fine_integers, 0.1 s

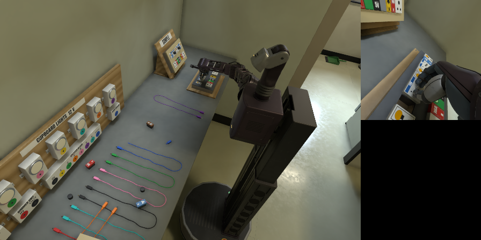R 353 -675 69, 0 -2 -100, -13 -99 2, 11, tips 13 29 104, 20 52 105, 6 52 105, -8 34 56, -18 33 51. Base. Camera 243 799 1026, 11 -71 -70, -96 -24 10
35295,-67544,6925,31178,-1975,72,1054,1308,2889,10358,1978,5215,10467,558,5192,10452,-844,3384,5571,-1780,3281,5050,0,0,0

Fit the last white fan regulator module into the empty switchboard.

35179,-67482,5436,31227,-1967,-30,1510,1293,2473,10458,1978,5306,10501,577,5267,10493,-846,3385,5584,-1755,3286,5078,0,2,1
